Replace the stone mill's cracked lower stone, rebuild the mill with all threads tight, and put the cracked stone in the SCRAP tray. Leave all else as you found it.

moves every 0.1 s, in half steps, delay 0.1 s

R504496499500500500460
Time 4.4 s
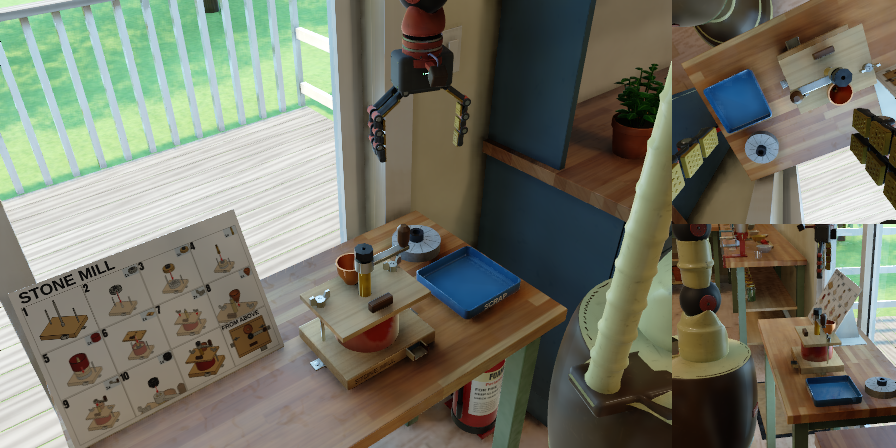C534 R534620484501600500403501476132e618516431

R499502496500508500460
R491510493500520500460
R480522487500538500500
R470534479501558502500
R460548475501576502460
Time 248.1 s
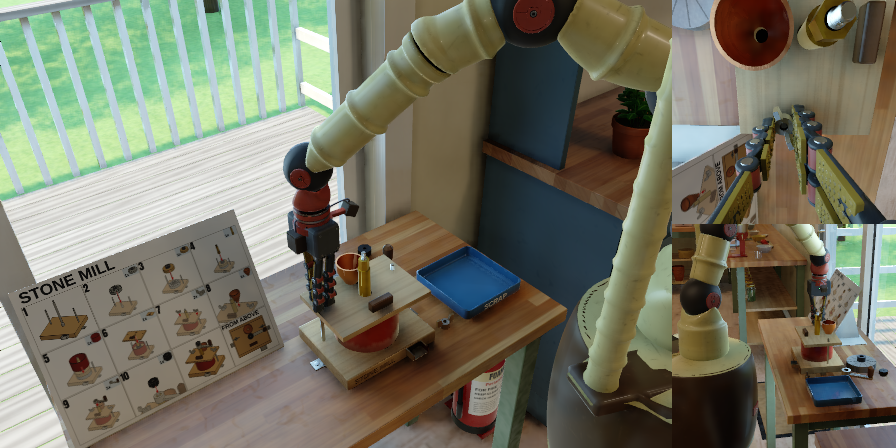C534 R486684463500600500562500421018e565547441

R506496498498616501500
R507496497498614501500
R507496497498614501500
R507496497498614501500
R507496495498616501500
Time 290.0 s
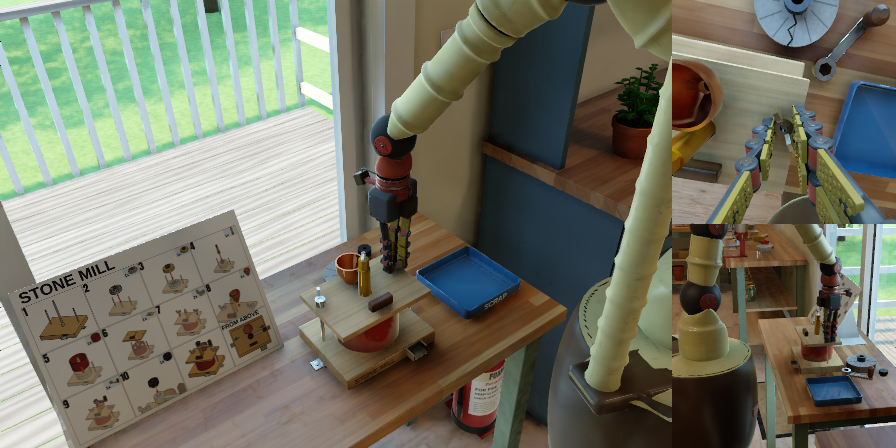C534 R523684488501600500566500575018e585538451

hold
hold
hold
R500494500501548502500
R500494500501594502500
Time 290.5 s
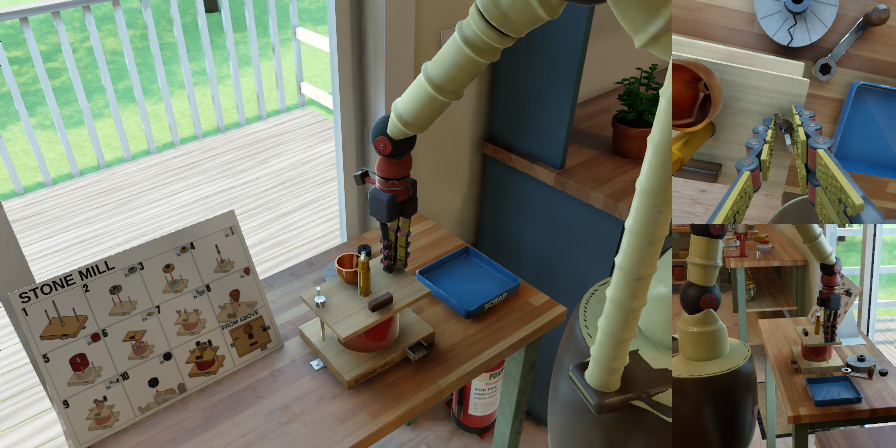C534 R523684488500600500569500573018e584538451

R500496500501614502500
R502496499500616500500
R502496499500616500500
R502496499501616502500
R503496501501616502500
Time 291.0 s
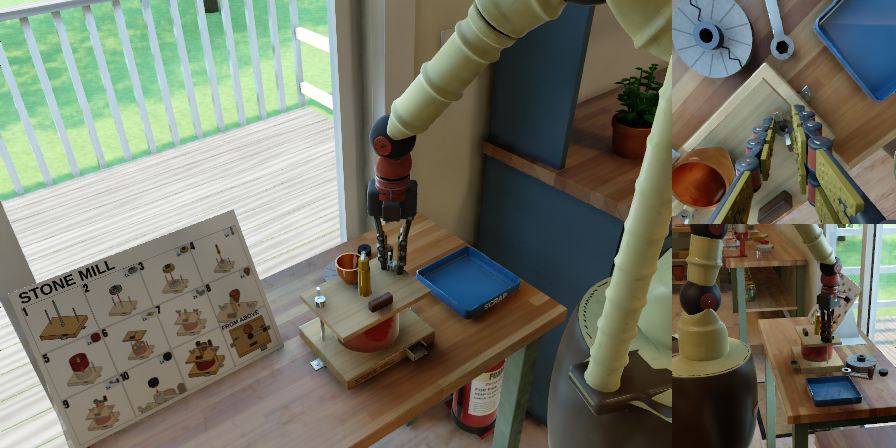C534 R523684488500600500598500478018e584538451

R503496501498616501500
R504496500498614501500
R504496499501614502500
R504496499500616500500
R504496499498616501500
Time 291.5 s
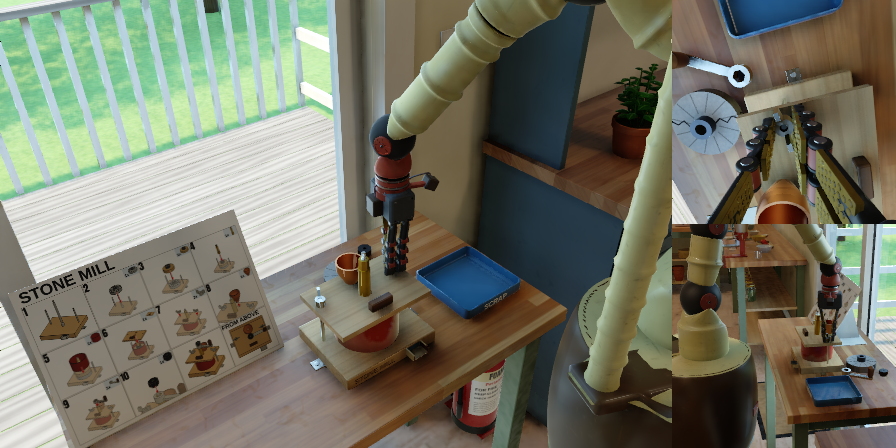C534 R523684488500600500529500404018e585538451

R504496499498614501500
R506496498498614501500
R506496498498616501500
R505496496498616501500
R505496496499614503500
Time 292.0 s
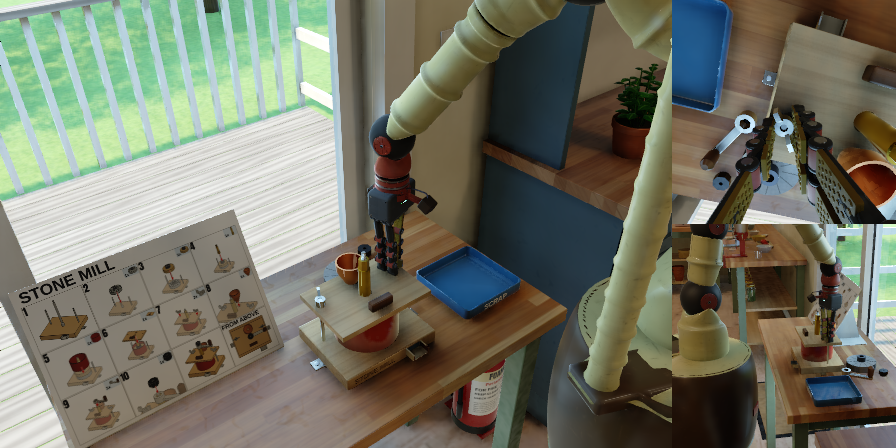C534 R523684488500600500431501428018e584538451

R505496496499614503500
R503496497499614503500
R503496497499616503500
R503496497499616503500
R503496497499614503500
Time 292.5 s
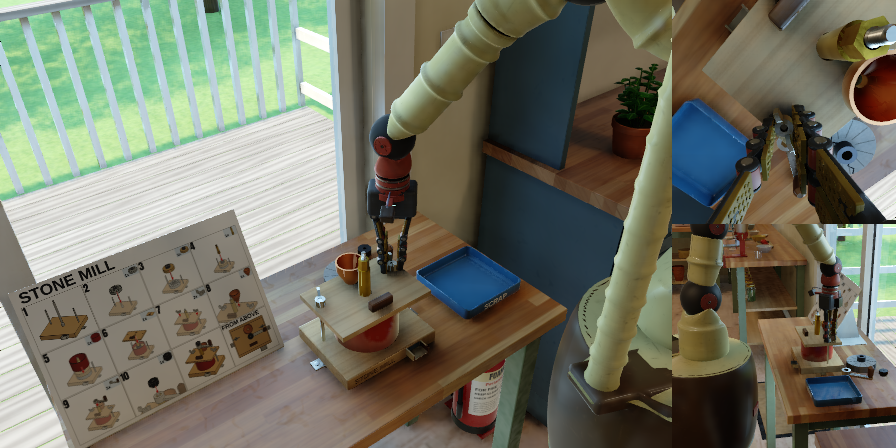C534 R523684488501600500401501514018e584538451

R503496497499614503500
R501496497499616503500
R501496497499616503500
R501496497499614503500
R501496497501614502500
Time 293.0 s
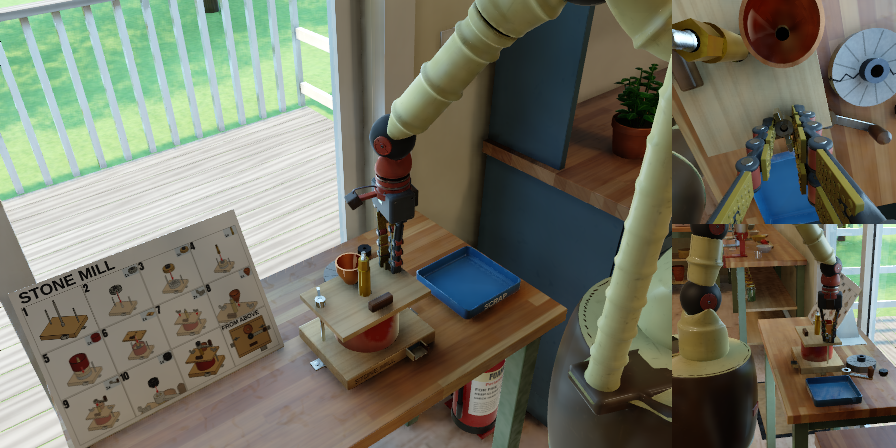C534 R523684488501600500473500596018e584538451

R501496497501608502536
R501496497501568502500
R501496497501526502500
hold
R502496499
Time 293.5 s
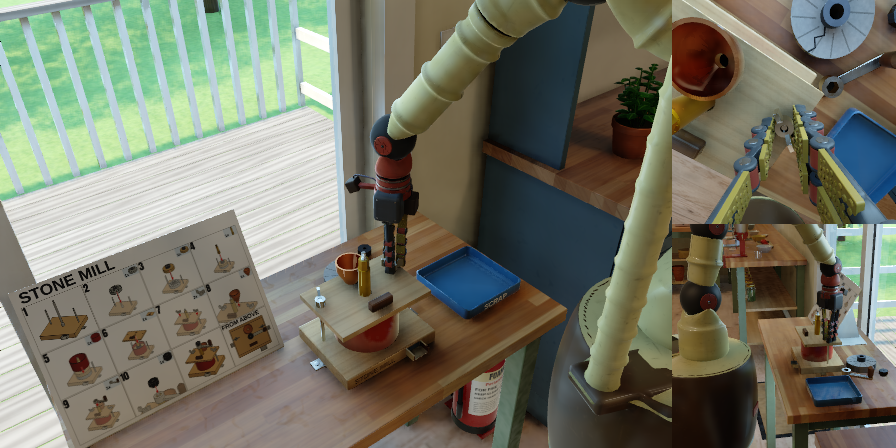C534 R523684488500600500535500594023e584538451

hold
hold
hold
hold
hold
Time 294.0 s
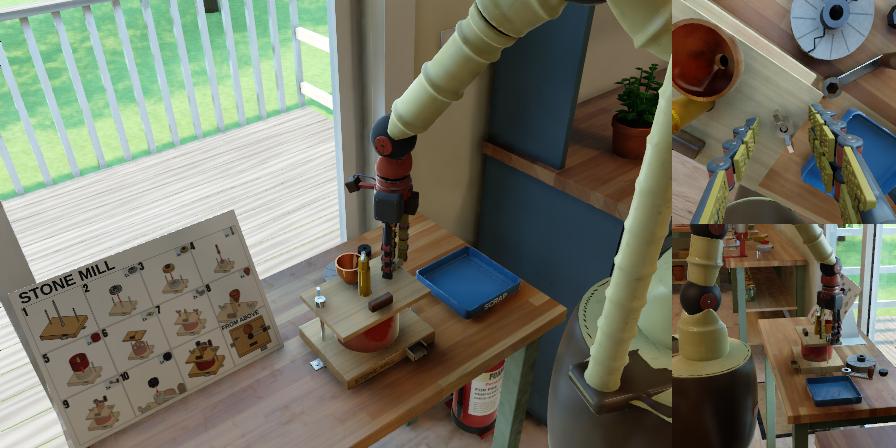C534 R523684488500600500534500594054e585538451

R503496497500492500500
R503496497500454500500
R502496499500410500500
R502496499502390499500
R502496499502386499500
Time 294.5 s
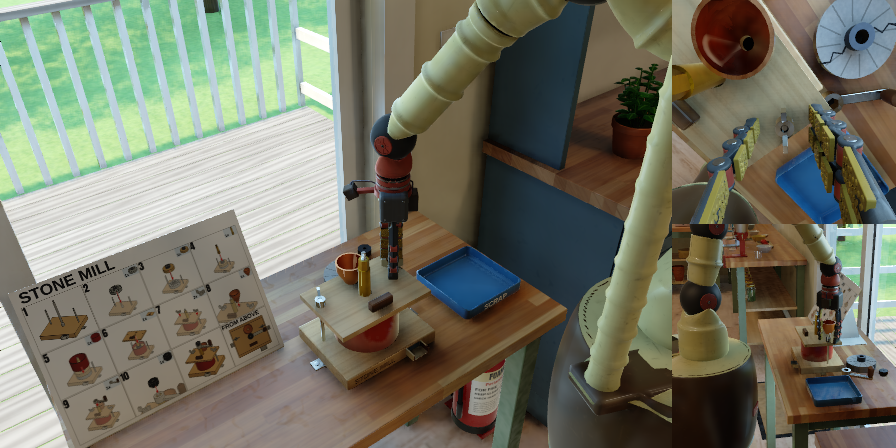C534 R523684488500600500502500600054e585538451

R504496499500386500500
R504496499500386500500
R504498499500386500500
R502498499500384500500
R502496499500384500500
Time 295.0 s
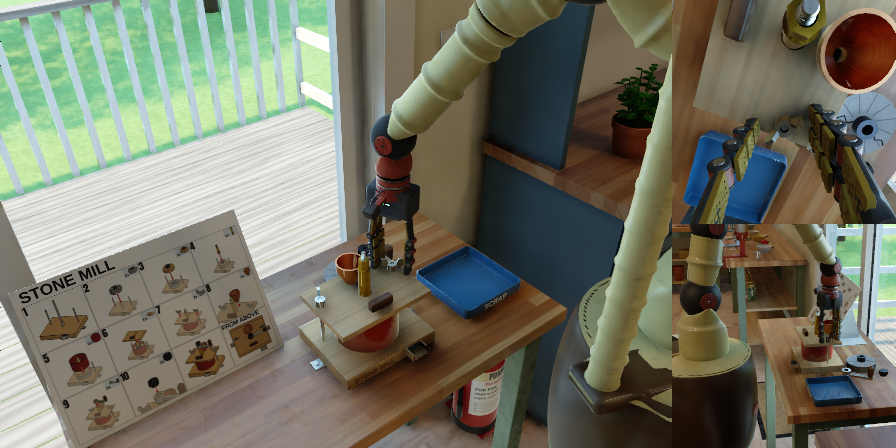C534 R523684488500600500409500542054e585538451

R502496499500386500500
R504496499503386501500
R504496499503386501500
R503496497500386500500
R501496497500386500500
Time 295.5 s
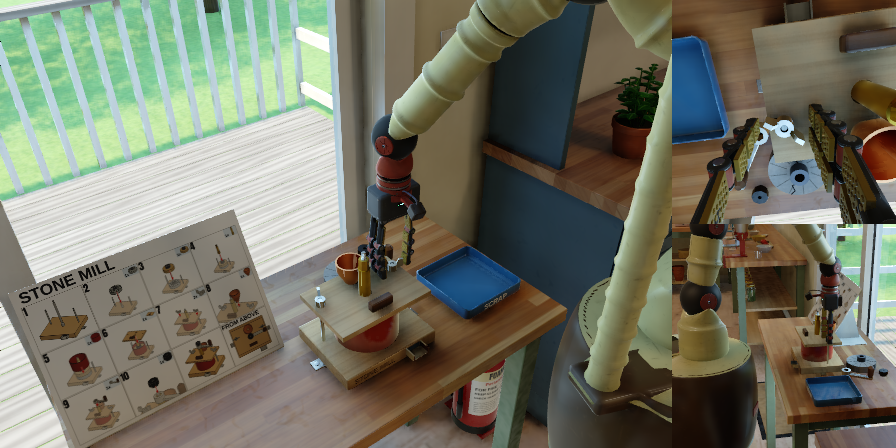C534 R523684488500600500419500442054e585537451

R502498499502386499500
R502498499502386499500
R504496499500386500500
R502496499500386500500
R502496499502384499500
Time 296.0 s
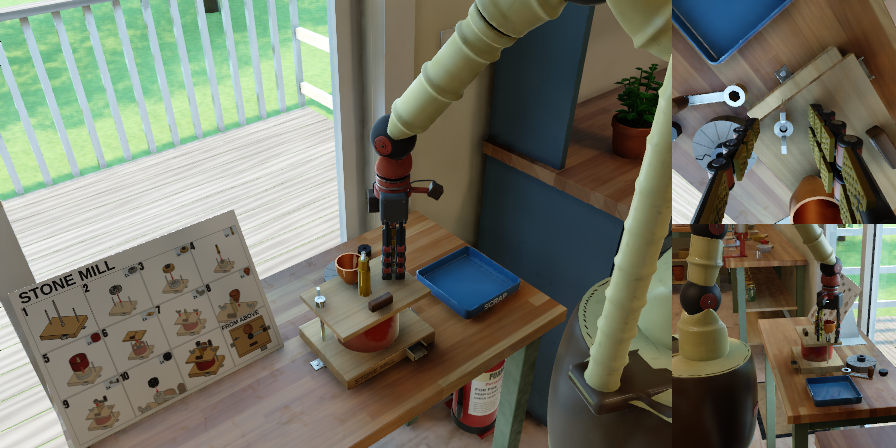C534 R523684488500600500500500400054e585538451

R501496497503384501500
R503496497501386502500
R504496499500386500500
R504496499502386499500
R502498499502386499500
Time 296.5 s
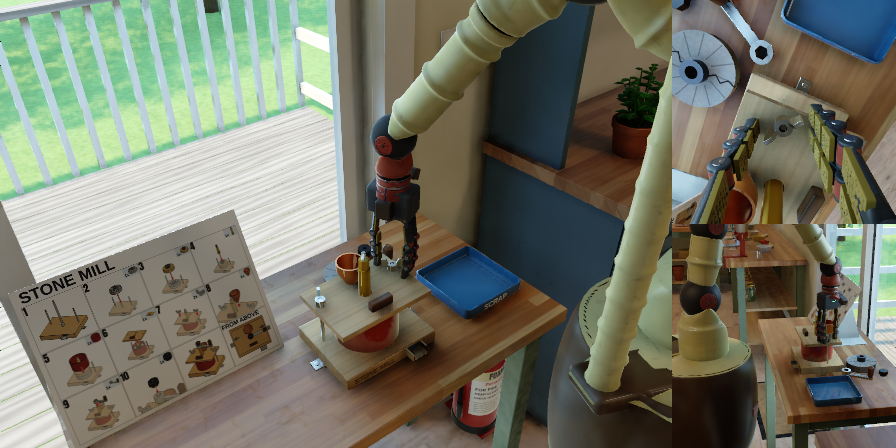C534 R523684488500600500592500460054e585538451

R502498499500386500500
R502496499500386500500
R502496499500386500500
R503496497501392502460
R503496497501432502460
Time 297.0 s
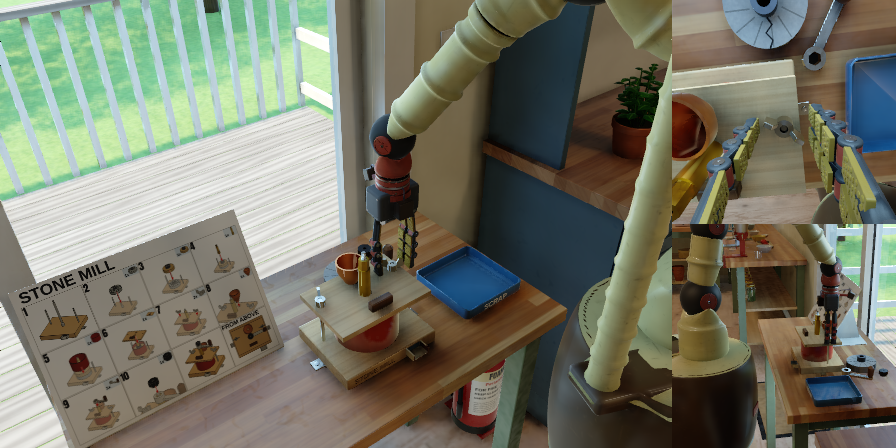C534 R523684488500600500580500559054e584538451

R504496499500476500460
hold
R502496499500500500500
R502496499500500500460
R504496499500500500465
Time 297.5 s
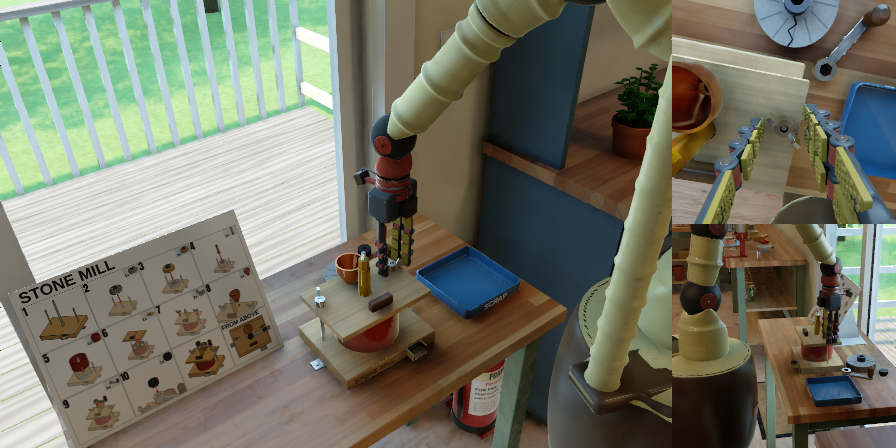C534 R523684488500600500567500574040e585538451

hold
hold
hold
R502496499
hold
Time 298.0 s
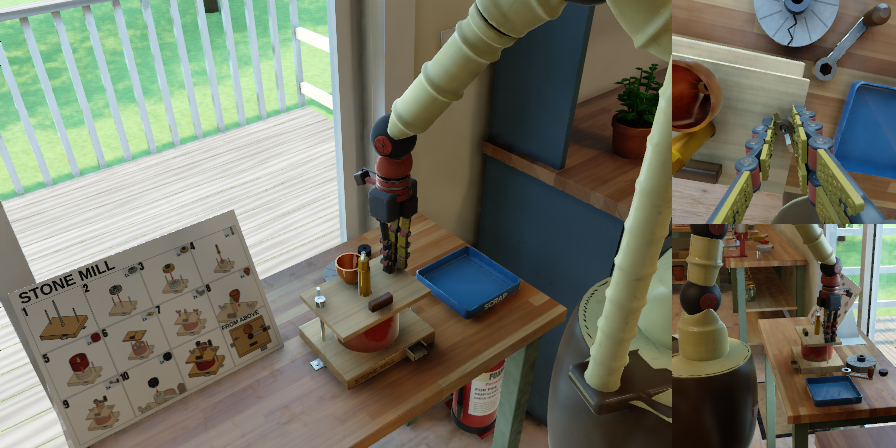C534 R523684488500600499567500574018e585538451

hold
hold
hold
hold
R502496499501546502500
R502496499500594500500
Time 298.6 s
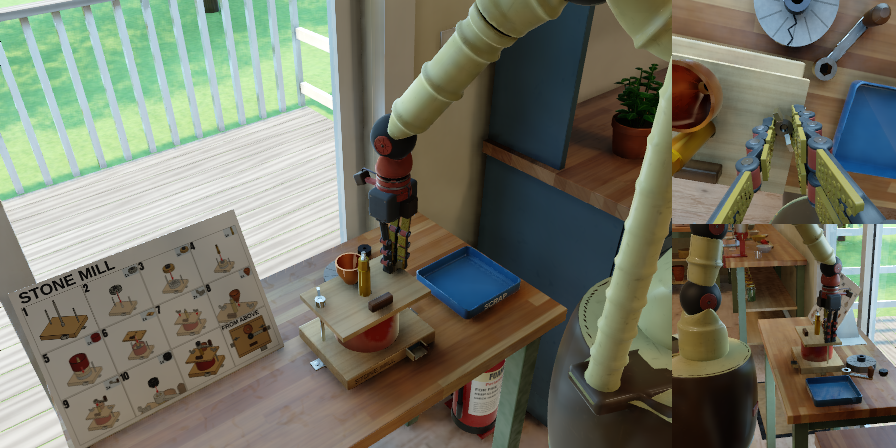C534 R523684488500600499569500572018e584538451

R502496499500614500500
R502496499500614500500
R502496499500614500500
R502496499500614500500
R502496499500616500500
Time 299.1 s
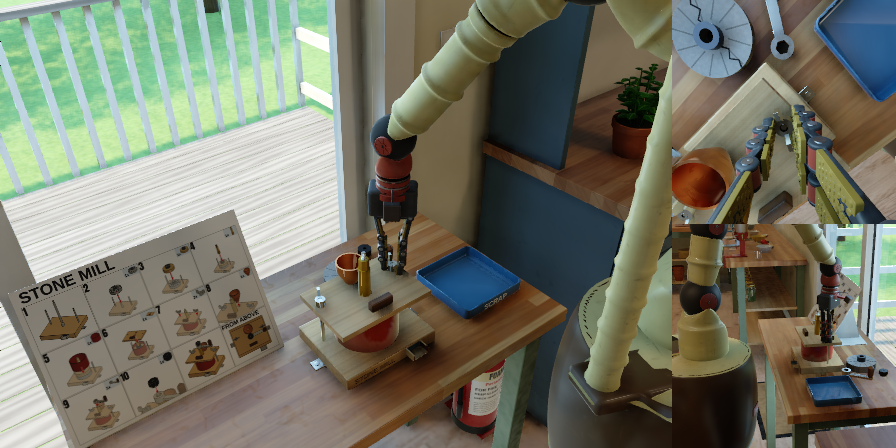C534 R523684488500600500599500488018e584538451

R502496499500616500500
R504496499498616501500
R504496499498614501500
R504496499498614501500
R504496499498616501500
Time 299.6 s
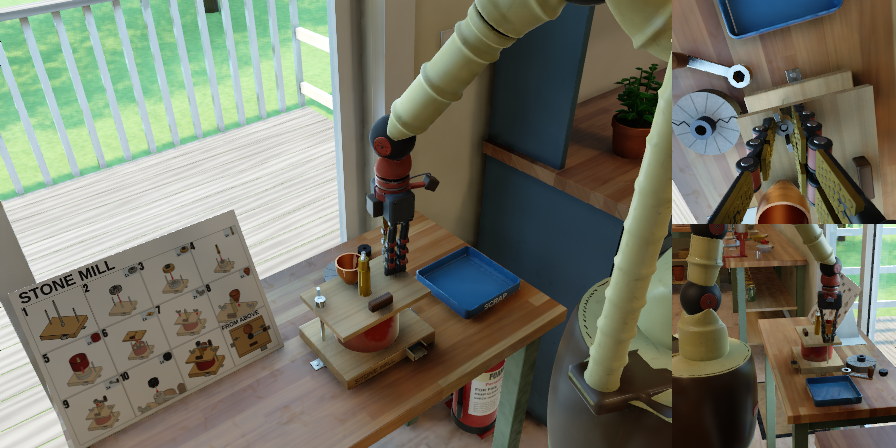C534 R523684488500600500529500404018e584538451

R504496499498616501500
R504496499498614501500
R506496498499614503500
R505496496499616503500
R503496497499616503500
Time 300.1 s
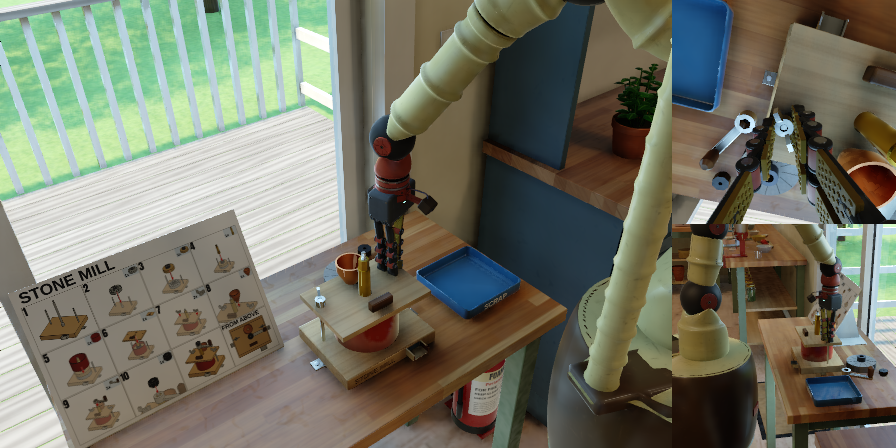C534 R523684488500600501431501427018e584538451

R503496497498614501500
R503496497499614503500
R503496497499616503500
R503496497499616503500
R503496497499614503500
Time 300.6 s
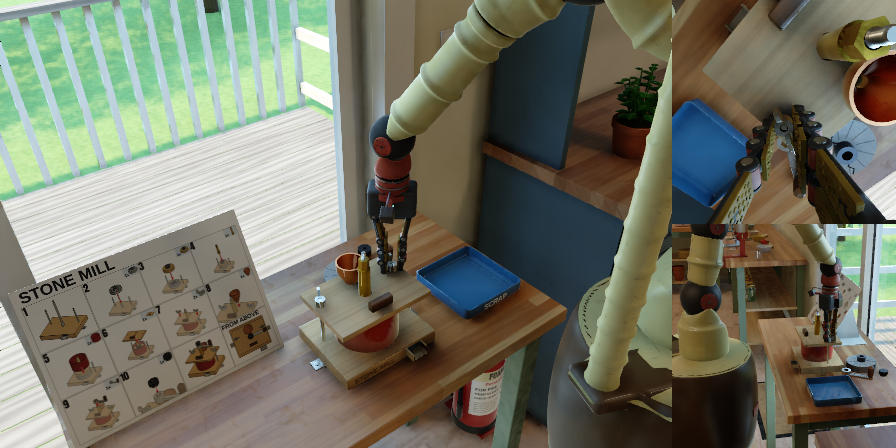C534 R523684488501600501401501514018e584538451

R503496497499614503500
R501496497499616503500
R501496497499616503500
R501496497499616503500
R501496497501614502500
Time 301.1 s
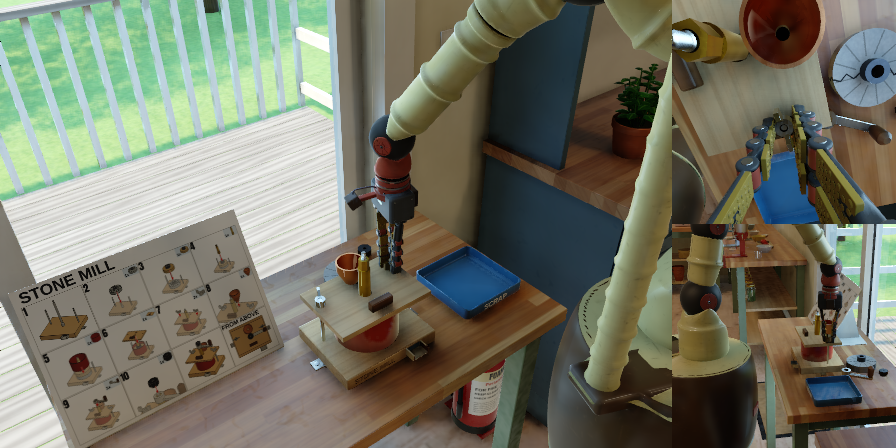C534 R523684488501600500473500596018e584538451

R501496497501608502536
R501496497501570502500
hold
hold
hold
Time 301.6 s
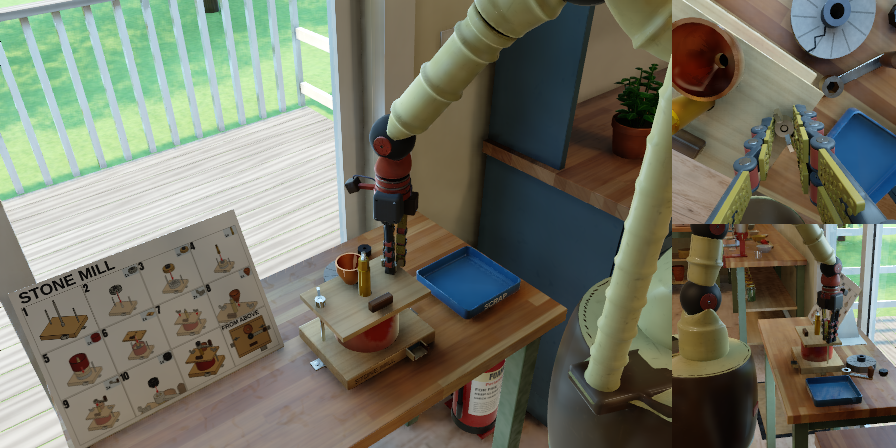C534 R523684488500600500534500594024e584538451

hold
hold
hold
hold
hold
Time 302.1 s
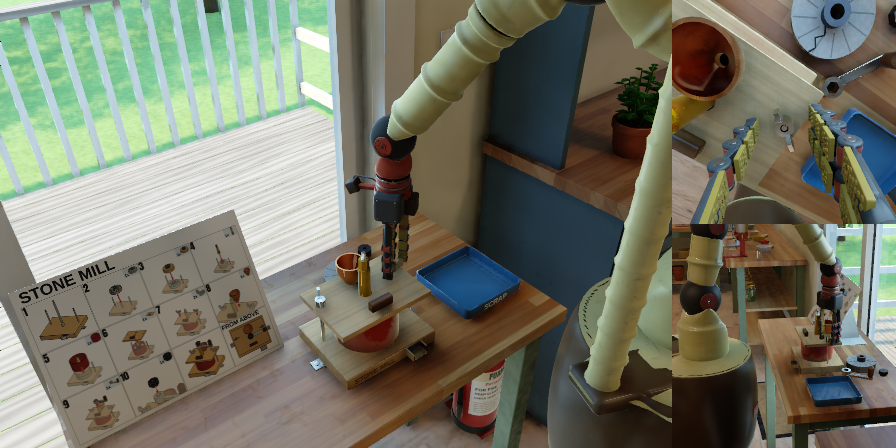C534 R523684488500600500534500594054e584538451

R502496499500492500500
R502496499500452500500
R502498499501410502500
R504498499501388502500
R504496499502384499500
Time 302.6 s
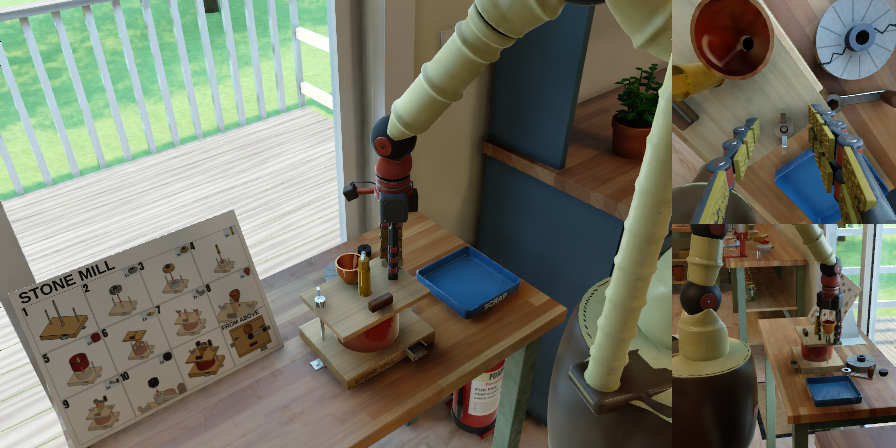C534 R523685488500600500490500600054e584538451

R504496499502384499500
R501496497500382500500
R501496497500382500500
R502496499500384500500
R504496499502384499500
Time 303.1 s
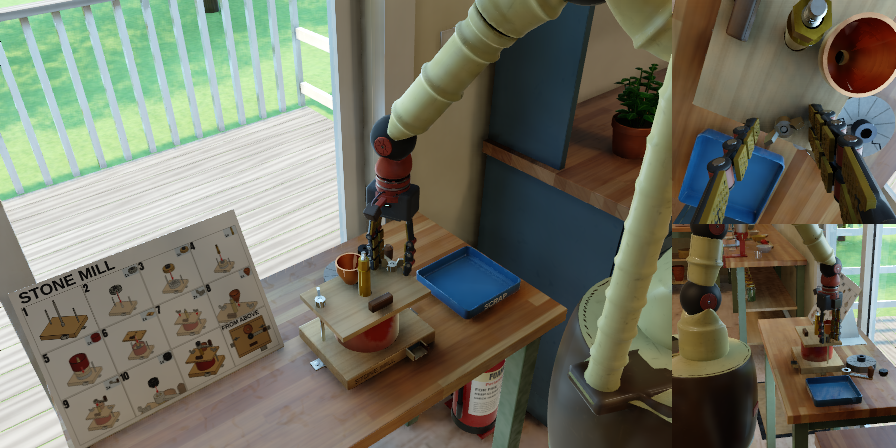C534 R523684488500600500408500539054e584538451

R504496499502384499500
R502496499500382500500
R502498499500382500500
R502498499500384500500
R504496499502384499500
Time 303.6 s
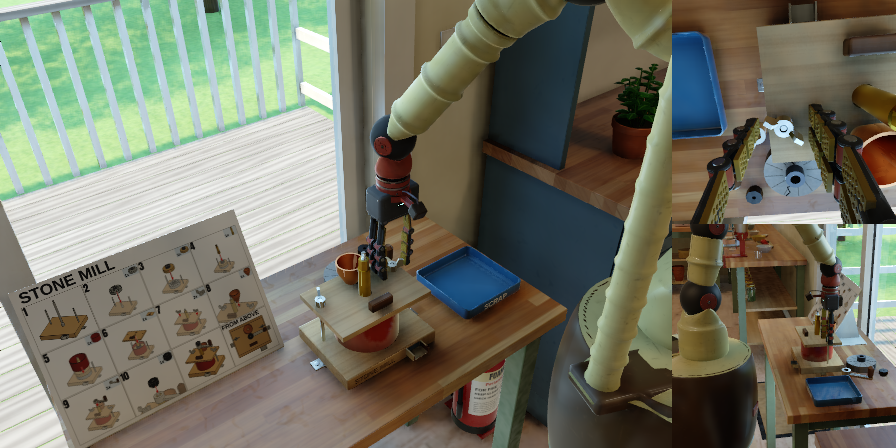C534 R523685488500600500422500437054e584538451

R504496499503384501500
R503496497500392500460
R502496499500430500460
R500496500500474500460
hold
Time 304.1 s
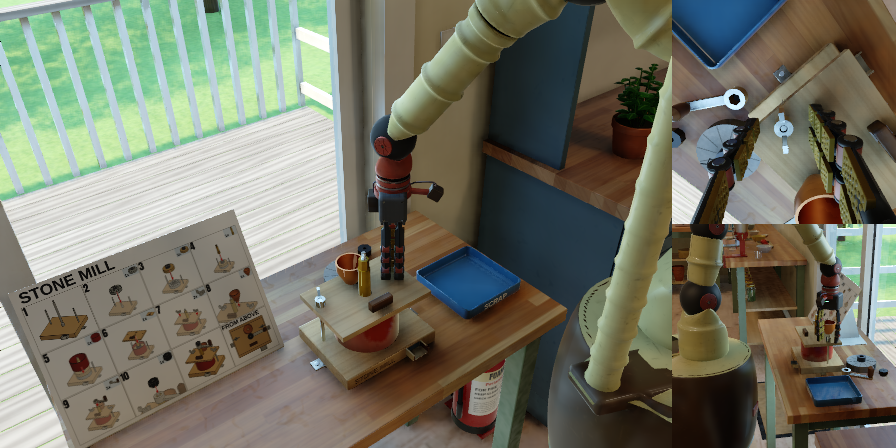C534 R523684488500600500495500400054e584538451

hold
R504496499500500500460
R504496499500500500464
hold
hold
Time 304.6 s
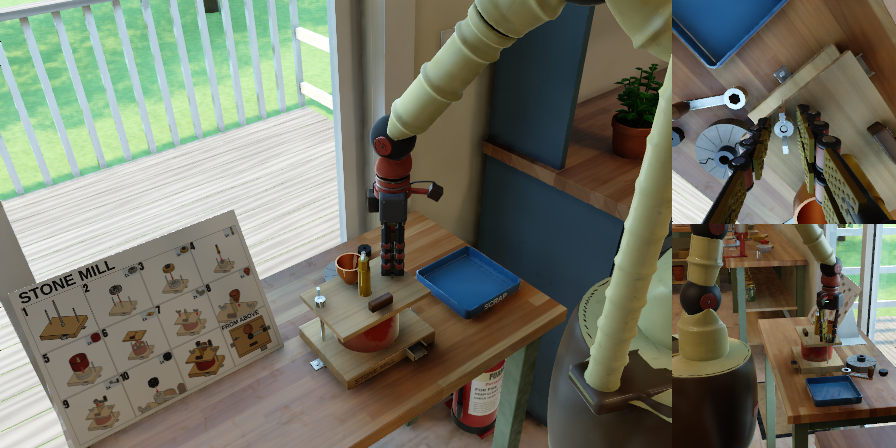C534 R523684488500600500495500400028e584538451

hold
hold
hold
hold
hold
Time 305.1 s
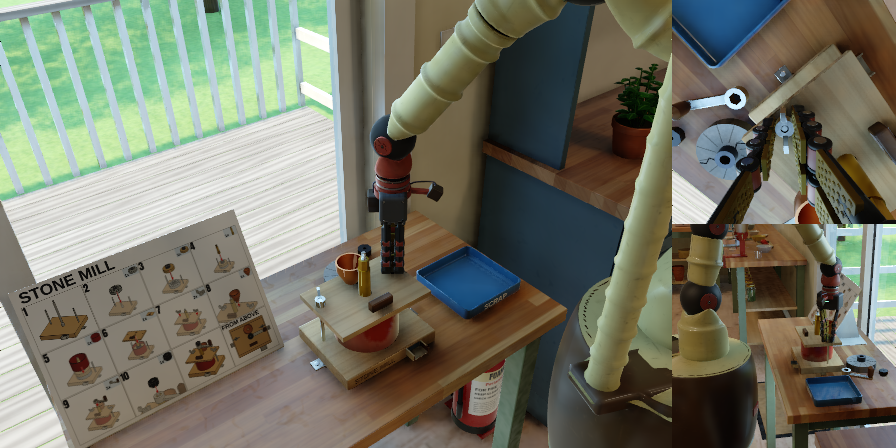C534 R523684488500600500495500400017e584538451

hold
hold
R503496497501544502500
R503496497501590502500
R501496497498610501500
R501496497498612501500
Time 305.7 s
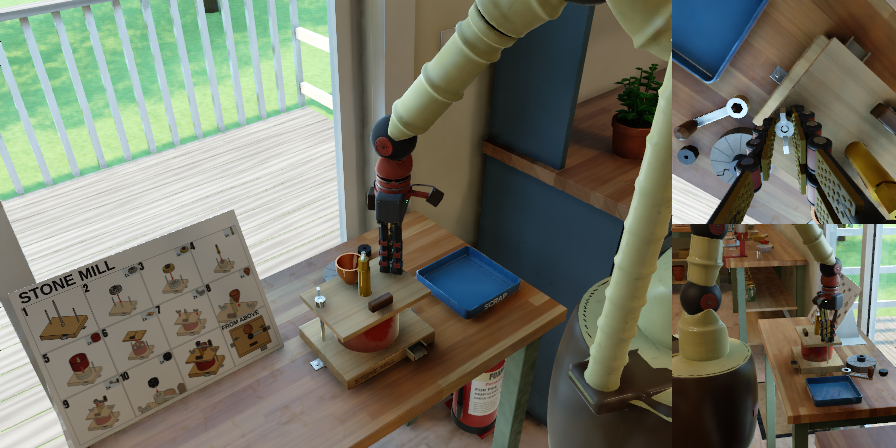C534 R523684488500600500475500403017e584538451

R501496497498612501500
R501496497498612501500
R501496497498612501500
R501498497501612502500
R502498499501612502500
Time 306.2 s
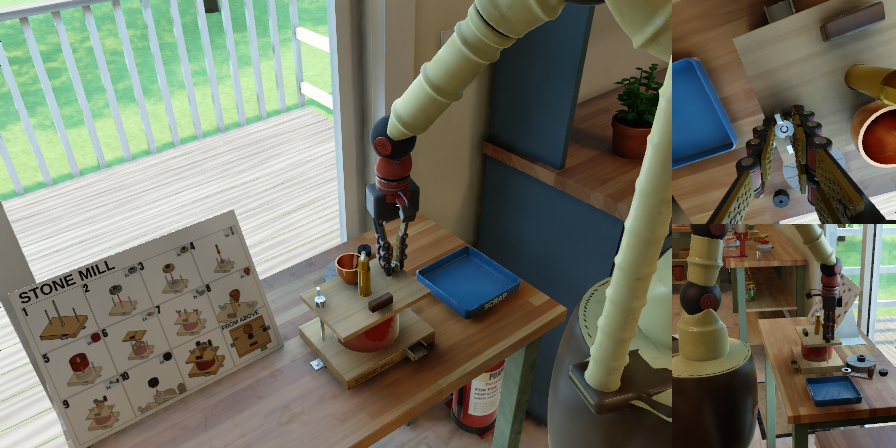C534 R523685488500600500405500469017e584538451

R502498499501606502500
R502498499501570502500
R502498499501530502500
hold
R504498499499508503500
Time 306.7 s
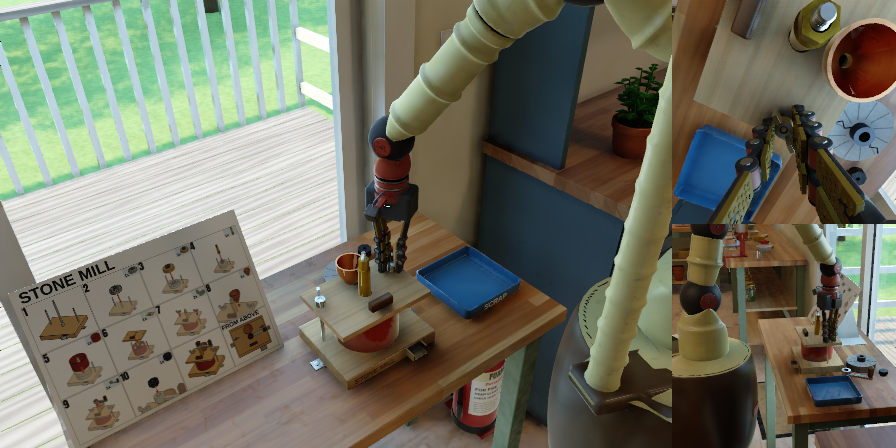C534 R523685488501600500410501544018e584538451

hold
hold
R504498499501508502518
hold
hold
hold
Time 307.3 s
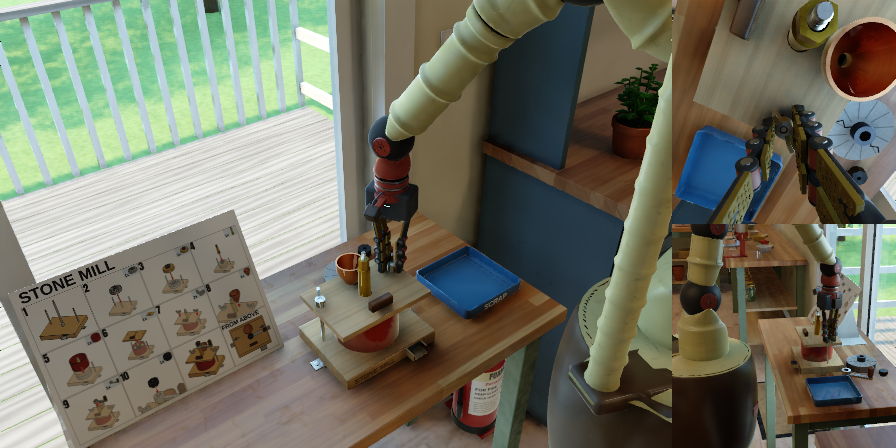C534 R523685488501600500411501545018e584538451

hold
hold
R502496499
hold
hold
hold
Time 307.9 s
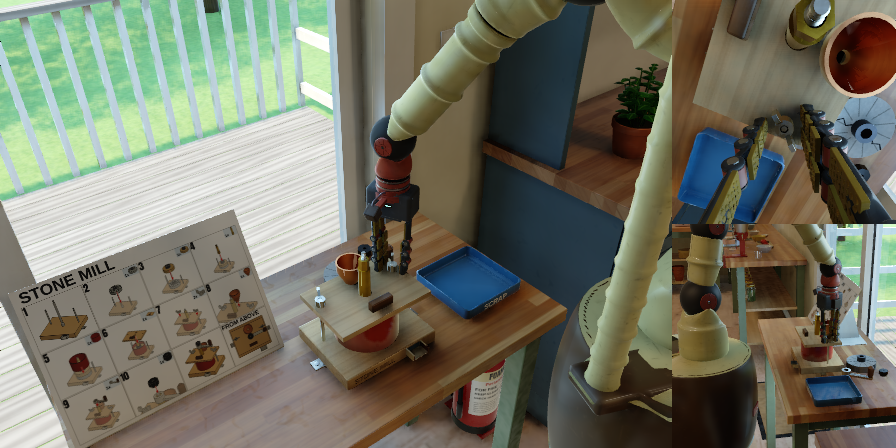C534 R523685488500600500412500548036e584538451

R504488499
R504478499
R502464499
R503454501500498500490
R503450514500490500500
R505456528498482501500
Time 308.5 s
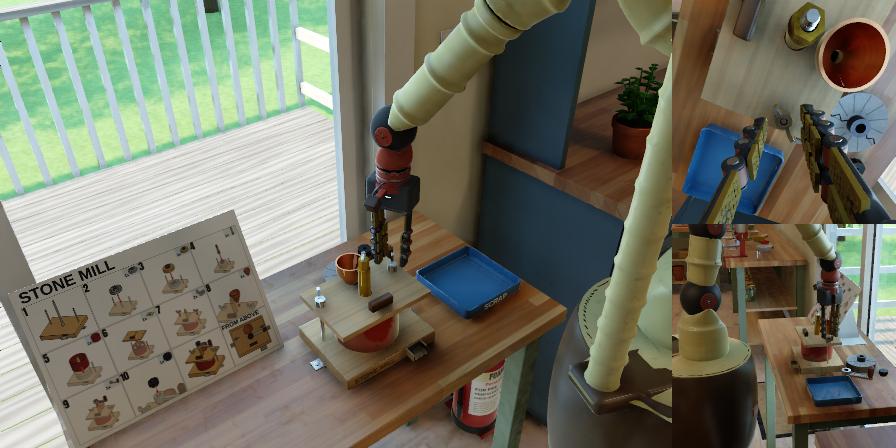C534 R523680488500600500412500548036e587535449

R504478548498476501500
R504504561499470498500
R506526569499462498500
R507540572500460500500
R508564570501462502500
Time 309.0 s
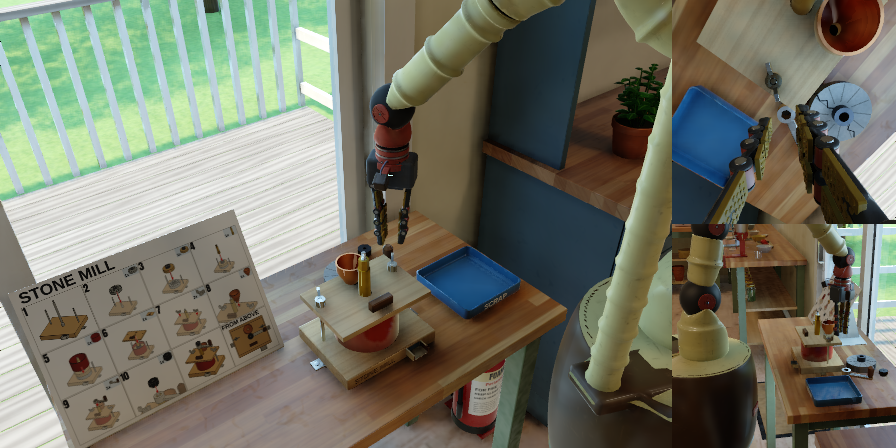C534 R524676502500600499403501524026e587537456

R508584564501464502500
R507592551500470500500
R505586539501478502500
R504574522503486501500
R504558511503492501500
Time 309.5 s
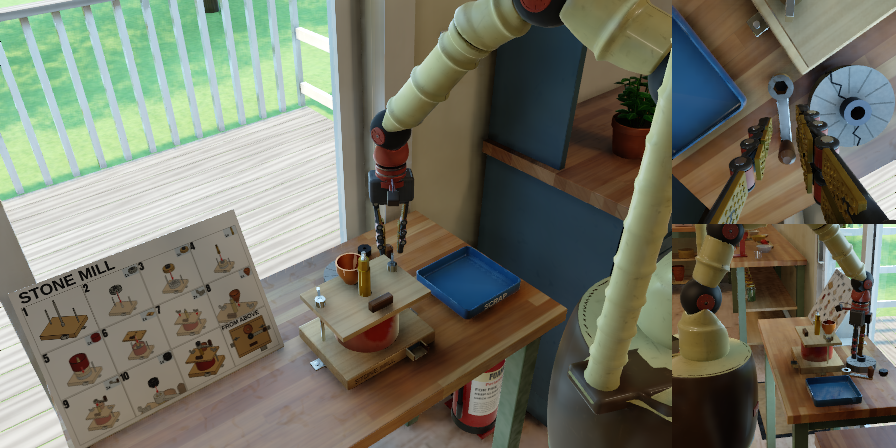C534 R525697517501600497400500495026e578551471

R503540503
R503526501
hold
R502500499
hold
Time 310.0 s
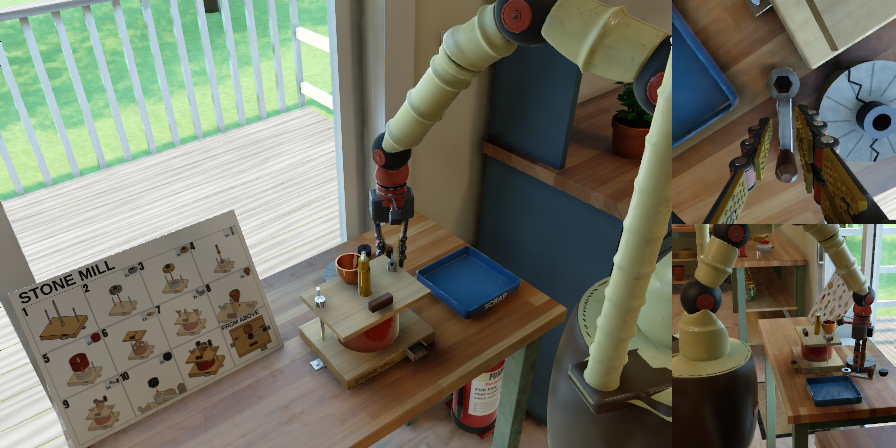C534 R525708519501600497400500491026e575558475

hold
R501514497501498502500
R501532497
R502538499
R500528500
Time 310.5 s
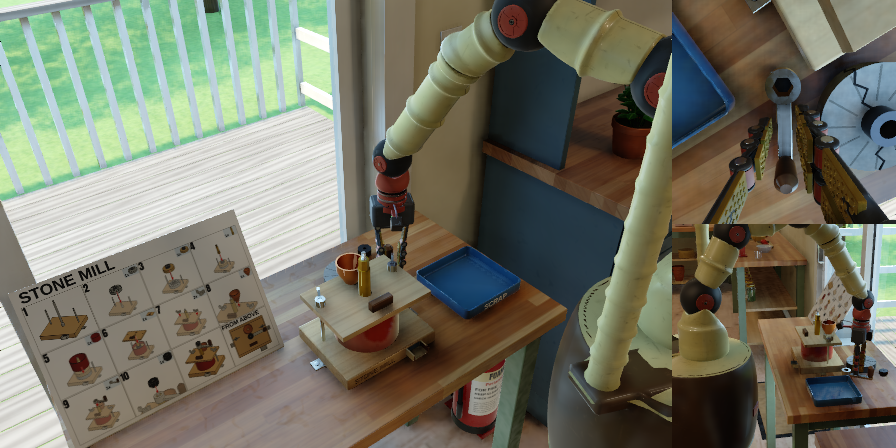C534 R525713519500600498400500490026e574560476

R503514497
R503502497
R504496499
hold
hold
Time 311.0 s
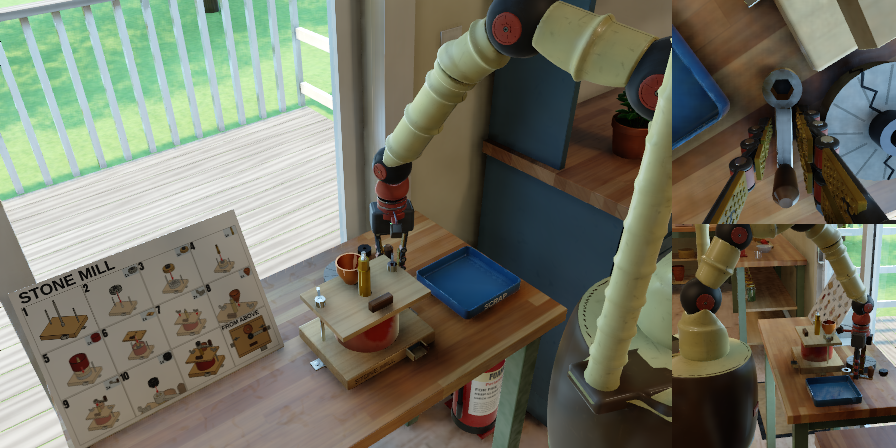C534 R525716519500600498400500490026e573563477

hold
hold
R502494499500500500482
hold
hold
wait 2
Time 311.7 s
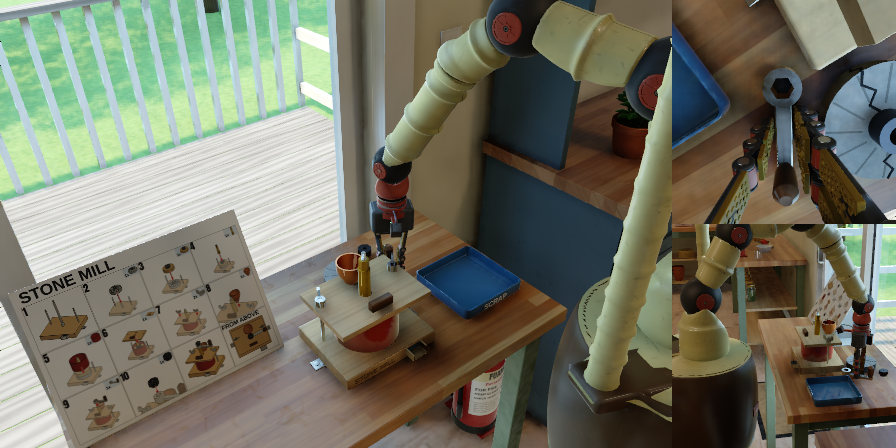C534 R525716519500600498400500490019e573563477

hold
hold
hold
R503494497
R503486497
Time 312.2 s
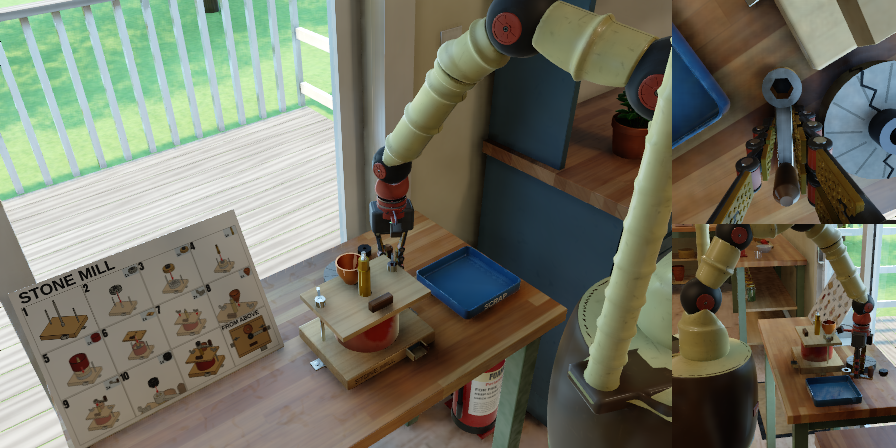C534 R525716519500600498400500490017e573563477

R502474499
R502448499
R504424499
R502398499
R501382497
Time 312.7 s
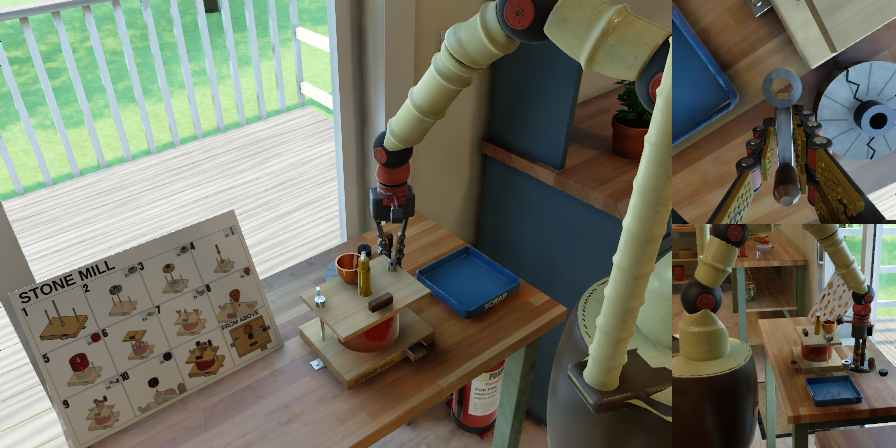C534 R525704519500600498400499490017e576557474

R500372496499502498500
R500370489499508498500
R496376467499524498500
R489388440499542498500
R485406413499558498500
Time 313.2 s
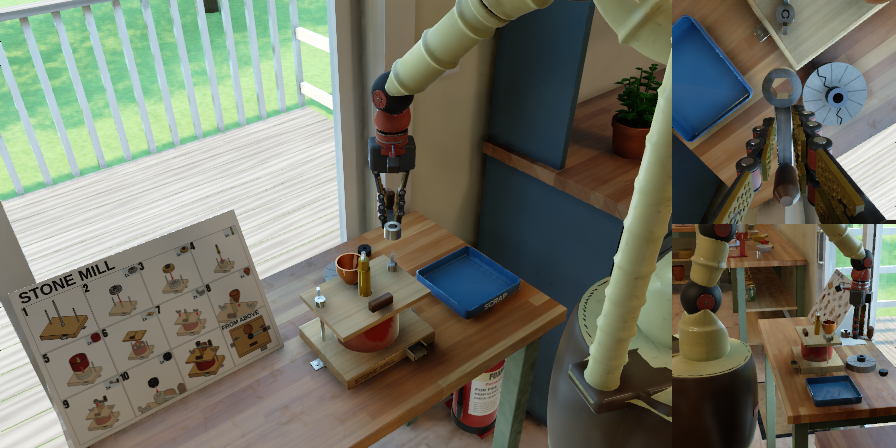C534 R525676516500600498400500499017e586540463

R484420399499568498500
R484432394500574500500
R483438397500572500500
R485450407500566500500
R487464419497556499500
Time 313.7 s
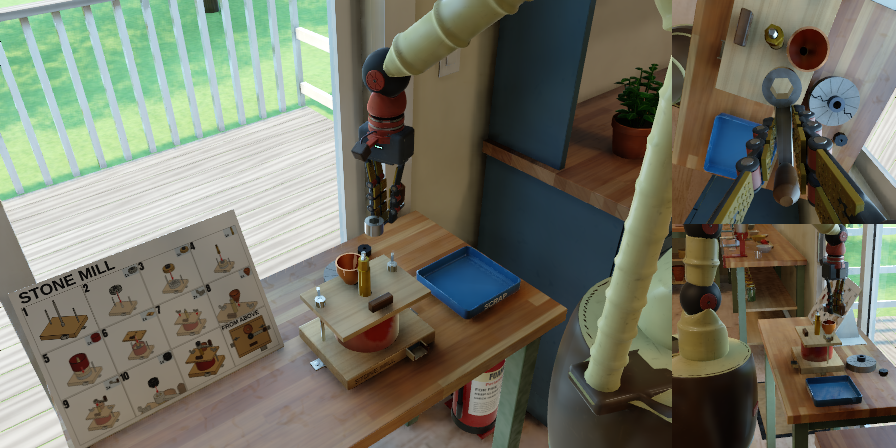C534 R520656491500600500417500555017e595528445

R490492437497544499500
R492514454498532501500
R498524473498520501500
R502520488
R503510497
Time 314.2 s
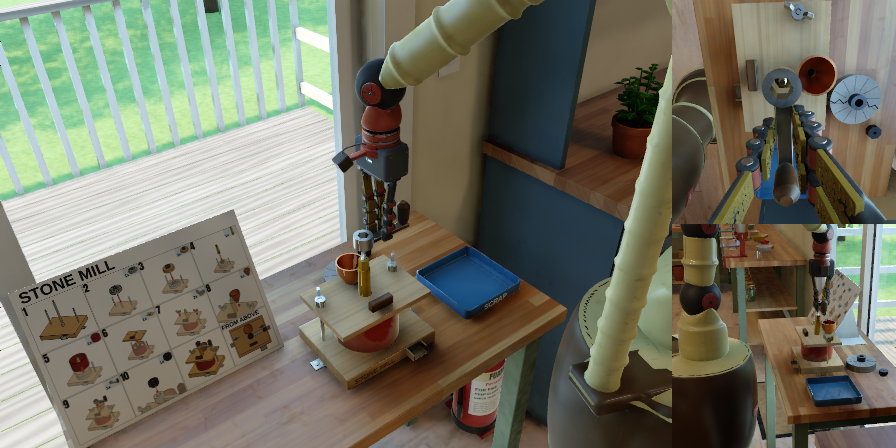C534 R517656477500600500442500581017e596527439

hold
hold
hold
hold
R501500497504500499500
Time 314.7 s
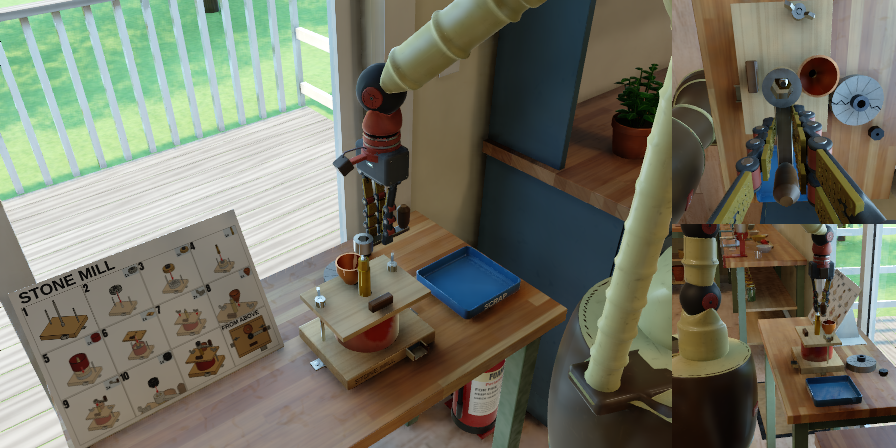C534 R517657477500600500442500582017e595527440

R499504498505500496500
R499506498506500493500
R499506498506500493500
R500508496504500494500
R501506497504500494500
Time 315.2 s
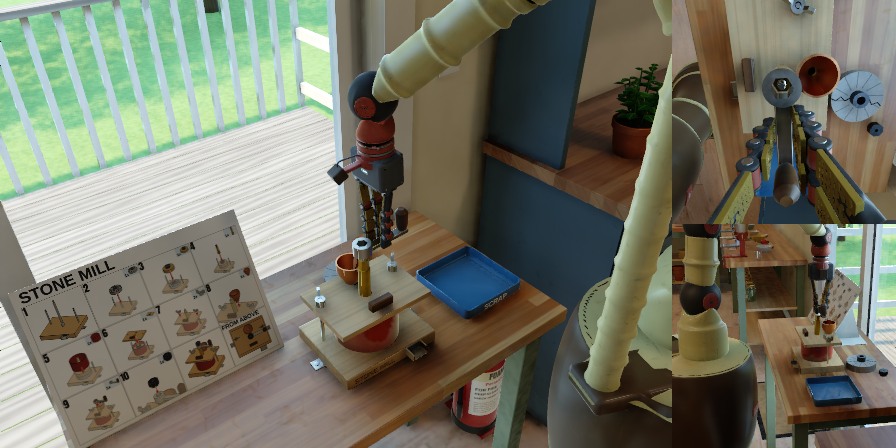C534 R517659477504600503442500582017e592528440

R501506497504500494500
R501504497505500496500
R501504497
R503502497
hold
